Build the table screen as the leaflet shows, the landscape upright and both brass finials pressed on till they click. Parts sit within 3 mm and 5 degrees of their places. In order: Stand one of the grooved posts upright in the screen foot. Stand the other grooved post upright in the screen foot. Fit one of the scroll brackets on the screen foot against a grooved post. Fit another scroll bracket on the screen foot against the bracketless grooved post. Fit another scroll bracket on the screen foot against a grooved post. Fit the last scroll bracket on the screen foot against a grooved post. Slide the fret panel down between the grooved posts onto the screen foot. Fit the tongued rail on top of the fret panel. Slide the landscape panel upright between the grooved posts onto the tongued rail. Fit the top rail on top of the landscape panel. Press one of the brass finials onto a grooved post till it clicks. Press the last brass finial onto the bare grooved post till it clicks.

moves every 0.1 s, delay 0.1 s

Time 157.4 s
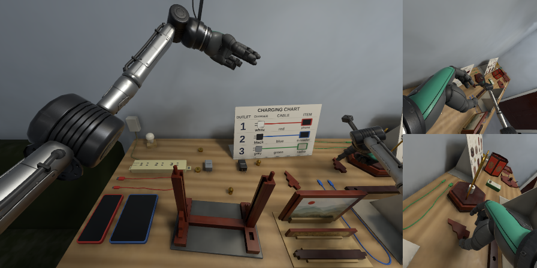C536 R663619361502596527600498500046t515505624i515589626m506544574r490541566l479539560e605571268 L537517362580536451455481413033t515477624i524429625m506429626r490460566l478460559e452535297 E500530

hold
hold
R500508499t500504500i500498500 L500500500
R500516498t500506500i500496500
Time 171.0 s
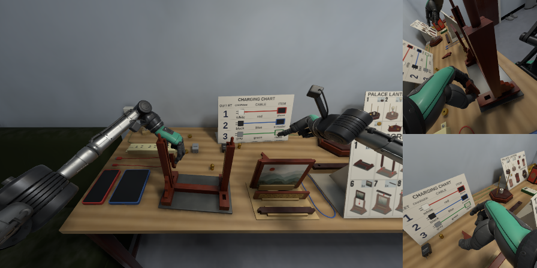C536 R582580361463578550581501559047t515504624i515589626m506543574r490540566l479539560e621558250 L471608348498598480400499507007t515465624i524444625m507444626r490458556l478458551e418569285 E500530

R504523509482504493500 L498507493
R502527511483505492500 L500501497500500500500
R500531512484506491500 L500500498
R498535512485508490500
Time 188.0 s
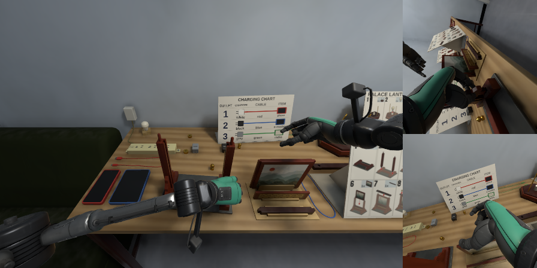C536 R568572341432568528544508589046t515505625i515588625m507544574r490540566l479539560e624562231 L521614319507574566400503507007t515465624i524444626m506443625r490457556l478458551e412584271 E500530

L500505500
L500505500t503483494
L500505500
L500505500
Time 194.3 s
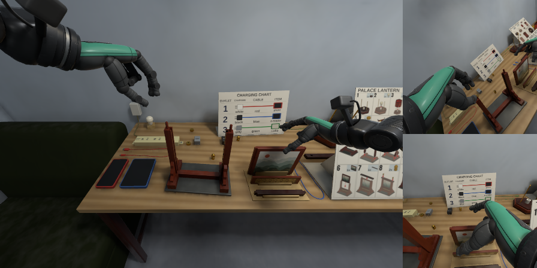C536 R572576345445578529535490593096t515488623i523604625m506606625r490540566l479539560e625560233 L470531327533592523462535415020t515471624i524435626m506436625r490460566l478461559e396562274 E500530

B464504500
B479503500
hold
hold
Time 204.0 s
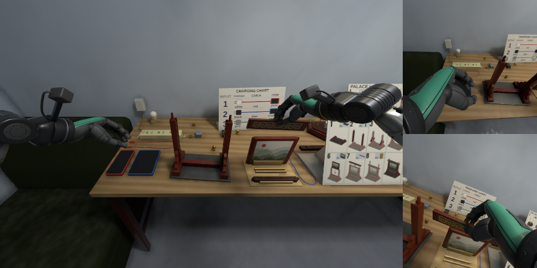C536 R565559354474590534511468594003t515538624i523556625m506556624r490542556l478542551e618564253 L439572337561577516526500403020t515471624i524435626m506436625r490460566l478461559e389584240 E500530

R478450503499500500500
R475452504498500500500
R471454504498501500500
R465458505498501500500
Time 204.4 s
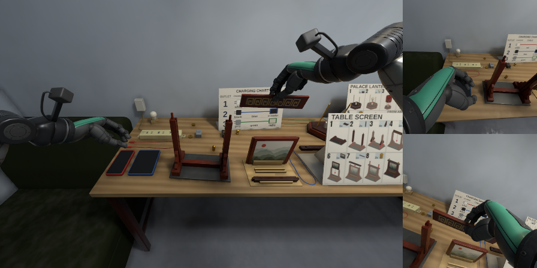C536 R554539355474591531512471595003t515538624i523556625m506556624r490542556l478542551e608559271 L439572337561577516526500403020t515471624i524435626m506436625r490460566l478461559e389584240 E500530

R460464506498500501500
R454475507497500501500
R450485508497501500500
R448496509497501500500e464485524
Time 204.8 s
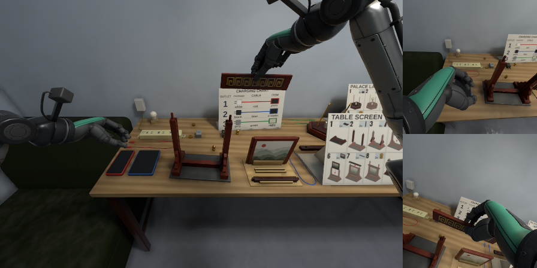C536 R531527359474593526512476596003t515538624i523556625m506556624r490542556l478542551e593550286 L439572337561577516526500403020t515471624i524435626m506436625r490460566l478461559e389584240 E500530

R448505509497500501500e467490518
R451517508497500501500
R454526507497500501500
R458533507498500500500
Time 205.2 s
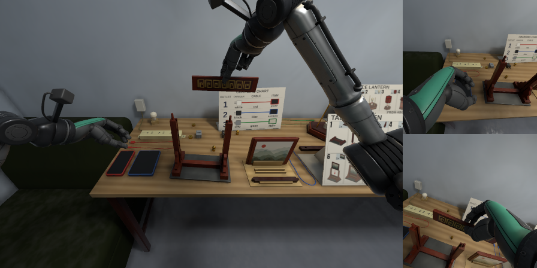C536 R513535362474594522513481597003t515538624i523556625m506556624r490542556l478542551e579549293 L439573337561577516526500403020t515471624i524435626m506436625r490460566l478461559e390584240 E500530

R463536507498500500500
R474534504
R484527502499500501500
R494518500
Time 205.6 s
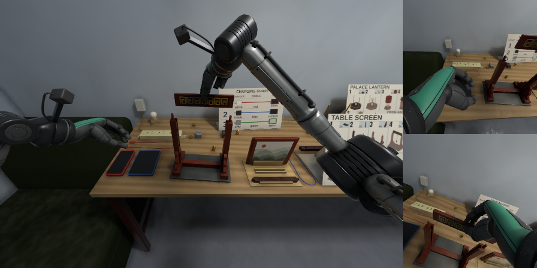C536 R501549364474594520513483598003t515538624i523556625m506556624r490542556l478542551e573554294 L439572337561577516526500403020t515471624i524435626m506436625r490460566l478461559e390584240 E500530

R499510500
R500504500t501518493m500493497r500501499
hold
hold
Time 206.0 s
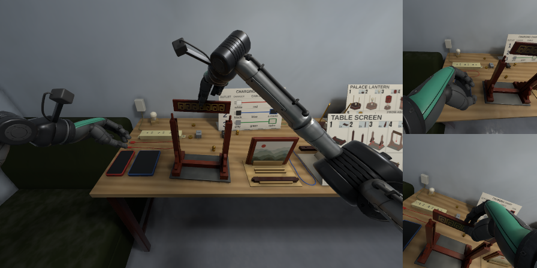C536 R500552364473594520513483598003t515538624i523556625m506556624r490543556l478542551e573556293 L439572337561577516526500403020t515471624i524435626m506436625r490460566l478461559e390584240 E500530

hold
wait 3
R499502501498501500500
R499504502496501500500
R499506501496501501500
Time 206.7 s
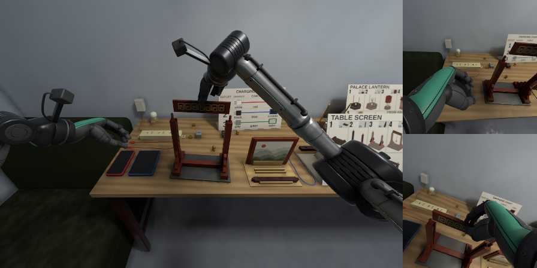C536 R500553364474595517514486598003t515538624i523556625m506556624r490543555l478542551e572556294 L439572337561577516526500403020t515471624i524435626m506436625r490460566l478461559e390584240 E500530

R501507501499500503500
R502508500500500504500
R502508499500500503500e508506497
R501508499500500502500
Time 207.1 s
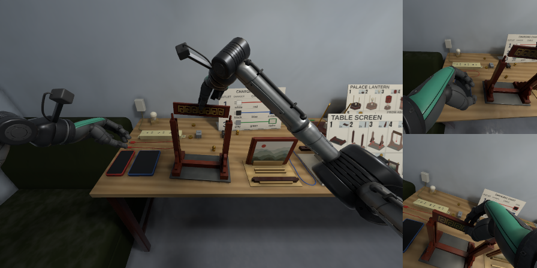C536 R500556364469594516514488598003t515538624i523556625m506556624r490543555l478542551e573558293 L439572337561577516526500403020t515471624i524435626m506436625r490460566l478461559e390584240 E500530

R500508500
R499506500500500501500
R499505500
R500503500
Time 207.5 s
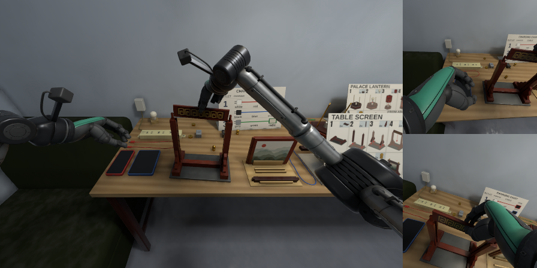C536 R500559364468593516515488598003t515538624i523556625m506556624r490543555l478542551e575560292 L439572337561577516526500403020t515471624i524435626m506436625r490460566l478461559e390584240 E500530

R501503500
hold
hold
hold
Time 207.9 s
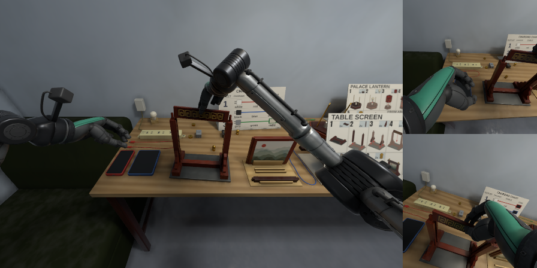C536 R500560364468593516515488598003t515538624i523556625m506556624r490543555l478542551e575560291 L439572337561577516526500403020t515471624i524435626m506436625r490460566l478461559e390584240 E500530

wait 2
R500502499501500500500
R501504499
R501504499500500499500
R500503499
R500503500500500499500
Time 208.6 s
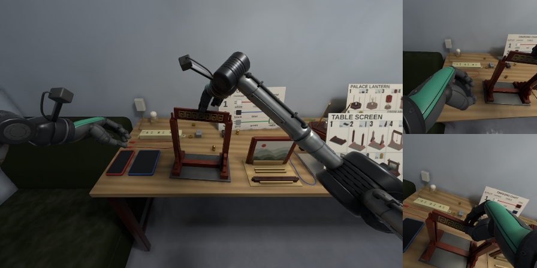C536 R500561364469594517515488598003t515538624i523556625m506556624r490543555l478542551e575561291 L439572337561577516526500403020t515471624i524435626m506436625r490460566l478461559e389584240 E500530

R500502500
hold
hold
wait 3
R499504500500500497500
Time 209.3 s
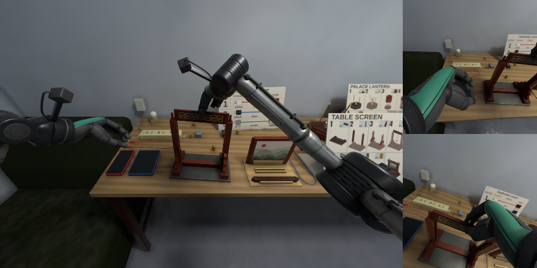C536 R500562364470594517514487598003t515538624i523556625m506556624r490543555l478542551e575562291 L439572337561577516526500403020t515471624i524435626m506436625r490460566l478461559e390584240 E500530

R498510501500500495500
R498520501
R499530500
R500539500
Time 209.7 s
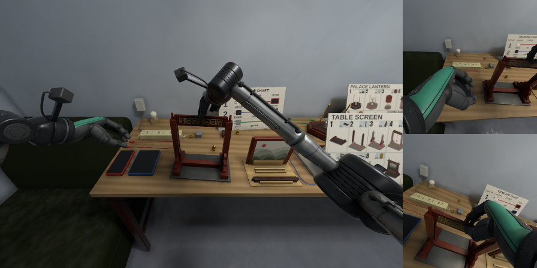C536 R500572364474595517514487598003t515538624i523556625m506556624r490543555l478542551e575565290 L439572337561577516526500403020t515471624i524435626m506436625r490460566l478461559e390584240 E500530

R501545500e507518489
R501548500e507518489
R500548500500500500500e505518489
R500549500
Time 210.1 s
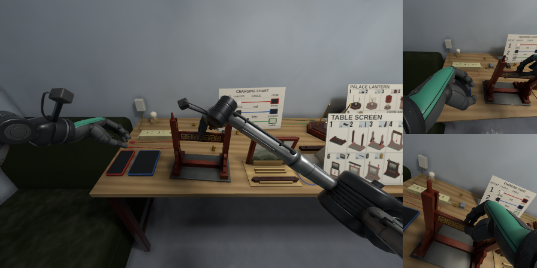C536 R500591364474595516514487598003t515538624i523556625m506556624r490543555l478542551e578573285 L439572337561577516526500403020t515471624i524435626m506436625r490460566l478461559e390584240 E500530

R501547501
R501544500
R500538500
R500528500
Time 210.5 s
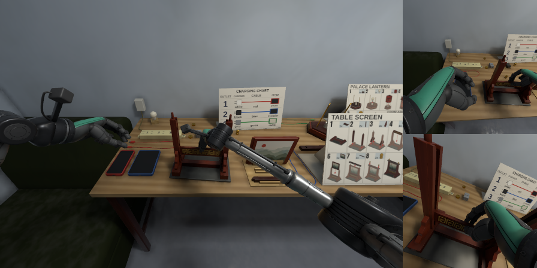C536 R500610364474595516514487598003t515538624i523556625m506556624r490543555l478542551e578580281 L439572337561577516526500403020t515471624i524435626m506436625r490460566l478461559e390584240 E500530

R500520500
R500512500
R500506500e501499500
hold
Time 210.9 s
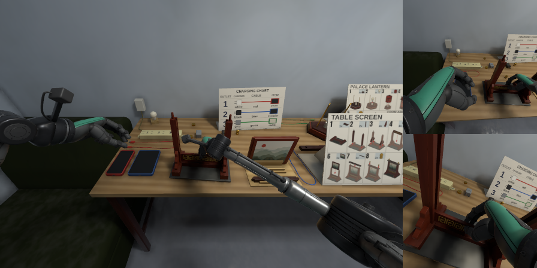C536 R500616364474595516514487598003t515538624i523556625m506556624r490543555l478542551e577582279 L439572337561577516526500403020t515471624i524435626m506436625r490460566l478461559e390584240 E500530

R501500501
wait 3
Rt501509497i499496499m500496498
R500499500t500501500i500499500m500499500
R500498500t500499500i500501500m500501500
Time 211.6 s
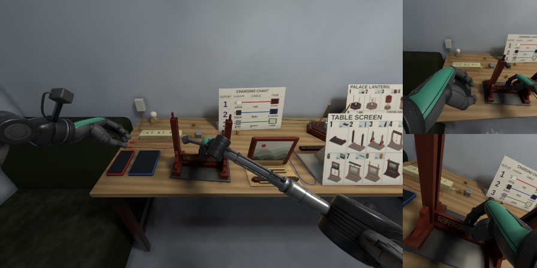C536 R500616364474595516514487598004t515537624i523556625m506556625r490543555l478542551e578581280 L439572337561577516526500403020t515471624i524435626m506436625r490460566l478461559e390584240 E500530

R500496499t500499500i500502500m500502500
R500488498t500499500i500503500m500503500
R500480494t500498500i500503500m500503500
R498475478t500491500i500509500m500508500r500499504l500499503
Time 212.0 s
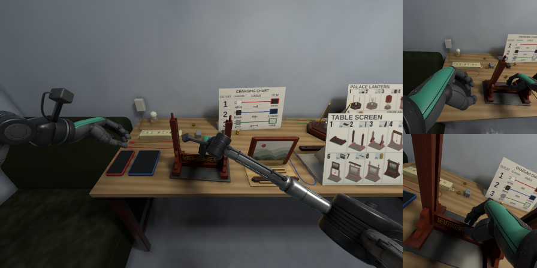C536 R500611363474595517514487598009t515535624i523559625m506559625r490543555l478542551e578580280 L439572337561577516526500403020t515471624i524435626m506436625r490460566l478461559e390584240 E500530

R497474462t500486500i500514500m500514500
R498472455499499500500t500486500i500514500m500514500r500498507l501498506e515498495
R501469458t500490500r500499503l500499503
R508461472498498499500
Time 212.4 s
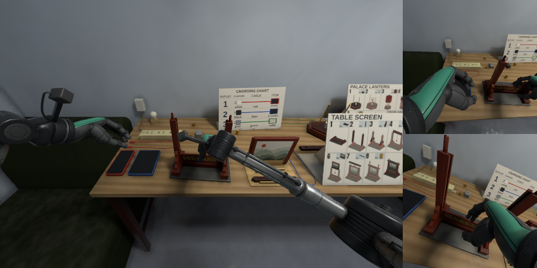C536 R500599347473595517513487598039t515520624i523574625m506574625r490541562l479540556e584580278 L439572337561577516526500403020t515471624i524435626m506436625r490460566l478461559e390584240 E500530

R515453487498496498500r500500502l500500502
R518449496498495498500
R519448499498496499500e510476509
R521448500498496499500r500500502l500500502
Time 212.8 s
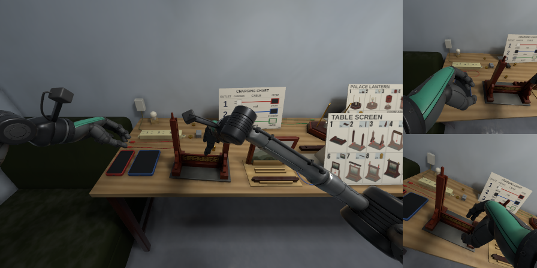C536 R507578343474596513508489599042t515518624i523575625m506575625r490541564l478540558e588572281 L439572337561577516526500403020t515471624i524435626m506436625r490460566l478461559e390584240 E500530

R525450501498495498500
R531456501498494498500r500500502
R537462502498493498500r500499501l501499501
R544477502497491498500
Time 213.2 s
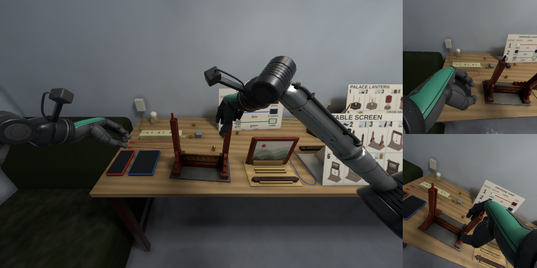C536 R520559344476597508499491600042t515518624i523575625m506575625r490541566l478540559e594563281 L439572337561577516526500403020t515471624i524435626m506436625r490460566l478461559e390584240 E500530

R549494502496490498500
R546515502497491498500
R539532501497492498500
R532543501498493498500
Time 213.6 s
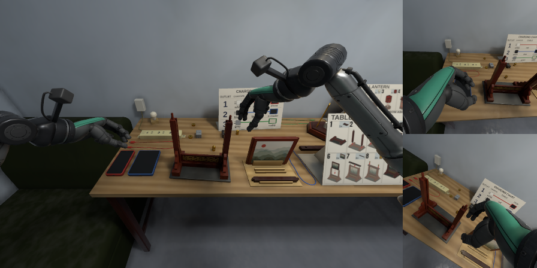C536 R539564344478597500485496599042t515518624i523575625m506575625r490540566l479539560e606564271 L439572337561577516526500403020t515471624i524435626m506436625r490460566l478461559e389584240 E500530

R526547502498495499500
R522549501498496499500
R520550501499496499500e514506474
R518551501499497499500
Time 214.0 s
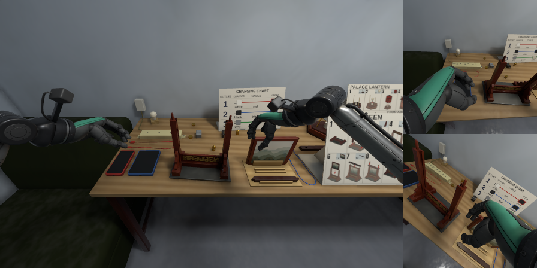C536 R550588345480598496477499597042t515518624i523575625m506575625r490540566l479539560e613568259 L439572337561577516526500403020t515471624i524435626m506436625r490460566l478461559e390584240 E500530

R516552501499497499500
R515552501499497499500
R515550501499497499500
R512541500
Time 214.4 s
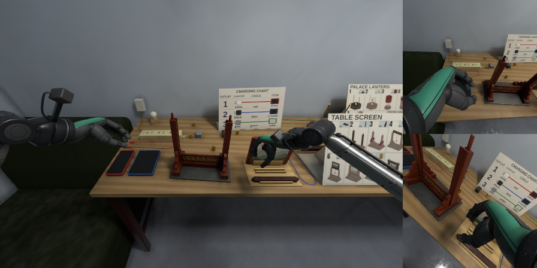C536 R556607345481598494473501596042t515518624i523575625m506575625r490540566l479539560e615572252 L439572337561577516526500403020t515471624i524435626m506436625r490460566l478461559e390584240 E500530

R508530500500499500500
R505518500
R502509500500499500500
R501504500
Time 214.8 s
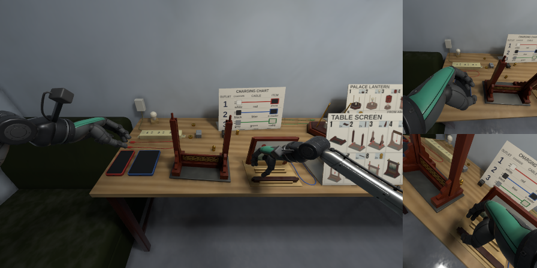C536 R559617345481598493472501596042t515518624i523575625m506575625r490540566l479539560e615573250 L439572337561577516526500403020t515471624i524435626m506436625r490460566l478461559e390584240 E500530

hold
R500500500
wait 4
R500506500t500505500i500496500m500496500
R499514499
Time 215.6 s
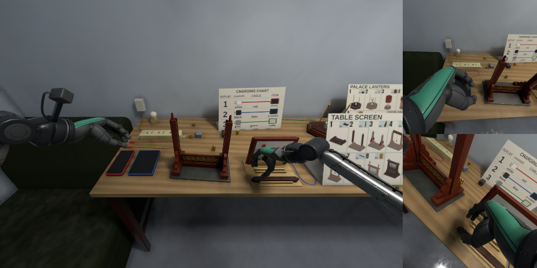C536 R559618345481598493472501596041t515519624i523574625m506574625r490540566l479539560e614574250 L439572337561577516526500403020t515471624i524435626m506436625r490460566l478461559e390584240 E500530

R498521499501500500500
R499524500t500504500i500497500m500496500
R499521499t500504500i500497500
R498514499i500497500m500496500
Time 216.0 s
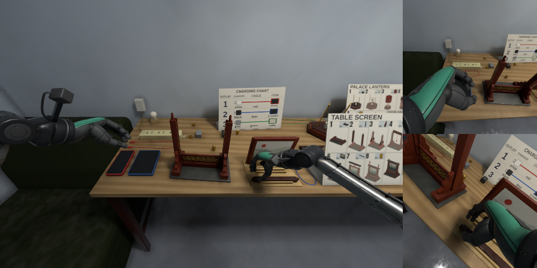C536 R558627344481598494472501596031t515524624i523570625m506570625r490540566l479539560e613577249 L439572337561577516526500403020t515471624i524435626m506436625r490460566l478461559e390584240 E500530

R499508500t500504500i500497500m500496500
R500504500t500504500i500497500
R500502500t500504500i500497500m500496500
R500501500500500501500t500499500i500497501m500496501
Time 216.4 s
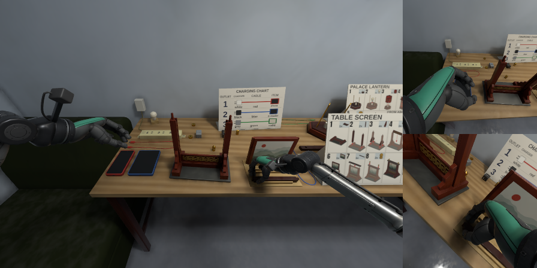C536 R558630344481598494472501596022t515528624i523566625m506565625r490540566l479539560e612578249 L439572337561577516526500403020t515471624i524435626m506436625r490460566l478461559e390584240 E500530

Ri500497501m500496501
Ri500496500m500496500
R500499500i500494500m500494500
Ri500494500m500494500
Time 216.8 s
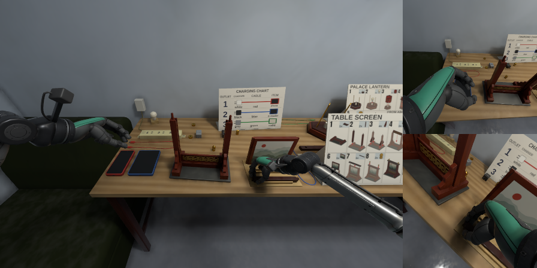C536 R558630344480598494472500596020t515527624i523562626m506561625r490540566l479539560e612578248 L439572337561577516526500403020t515471624i524435626m506436625r490460566l478461559e390584240 E500530

Ri500495500m500497500
R499500500i500494500m500501499
R494500499i500493500m500501499
R485499499t500502500i500498499m500498499
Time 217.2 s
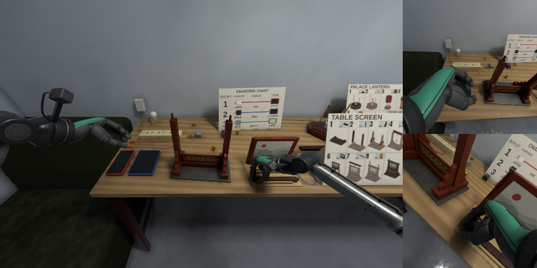C536 R558630344480598494472500596017t515526624i524557626m506559626r490540566l479539560e612578249 L439572337561577516526500403020t515471624i524435626m506436625r490460566l478461559e390584240 E500530

R469499499t500507499i499496498m500495499l500500499
R457499499t501511498i499497498m500493498r500500497l500500497
R462500500t501513497i499496498m500493498l501500497
R476499500t500500501i501500501m500500501r500500501l500500501
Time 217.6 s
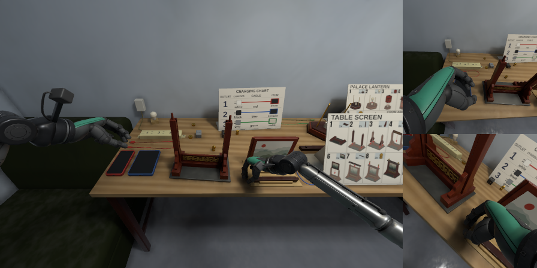C536 R544630344480598494471500596004t516534623i523552625m506554624r490540564l479539558e606583253 L439572337561577516526500403020t515471624i524435626m506436625r490460566l478461559e390584240 E500530

R490499500t499500501i501499501m500498501
R497499500t499499502
Rt500504501
Rt500502500i500502500m500503500
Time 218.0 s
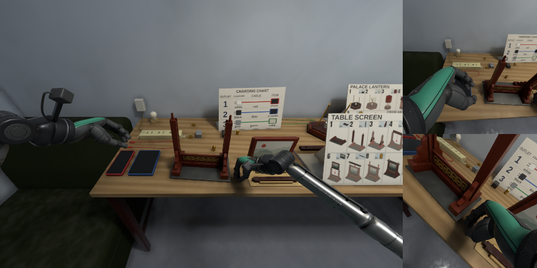C536 R539630344480598494472500596000t515536624i524550625m506551625r490540566l479539560e604584254 L439572337561577516526500403020t515471624i524435626m506436625r490460566l478461559e389584240 E500530

R500494500t500495500i500511500m500511501
R501487500t500488500i499512500m500516501
R509482500t500484500i501522501m500518500
R520481499t500486500i500517500m500515500
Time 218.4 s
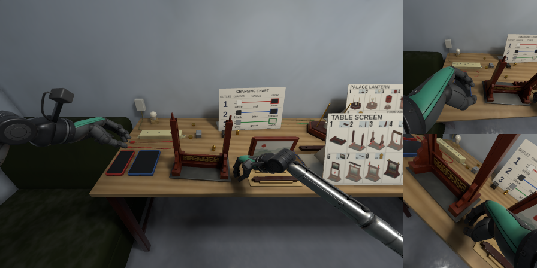C536 R540626344480598494472500596017t515530625i523560625m506563626r490540566l479539560e606583254 L439572337561577516526500403020t515471624i524435626m506436625r490460566l478461559e390584240 E500530

R529486499
R534493500
R530497500
R523499500
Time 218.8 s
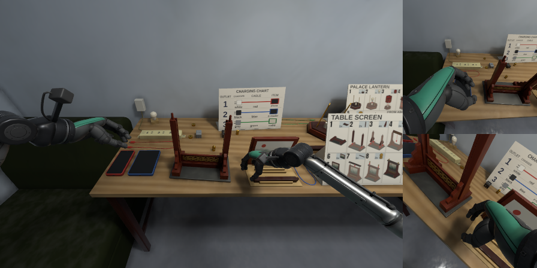C536 R554621344480598494472500596042t515519624i524575625m506575625r490540566l479539560e612577250 L439572337561577516526500403020t515471624i524435626m506436625r490460566l478461559e389584240 E500530

R515500500
R509499500
R504499500
hold
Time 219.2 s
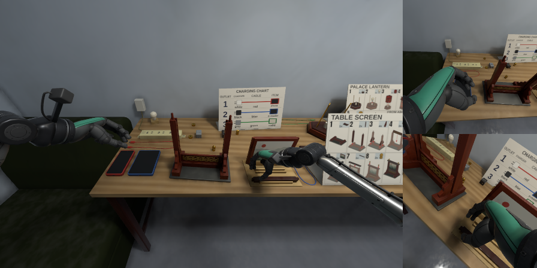C536 R558621344480598494472500596042t515519624i524575625m506575625r490540566l479539560e614576249 L439572337561577516526500403020t515471624i524435626m506436625r490460566l478461559e390584240 E500530

R501500500
hold
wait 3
R500504500500500499500t500505500i500497500m500496500
R499510499499500499500t500506500i500496500m500495500
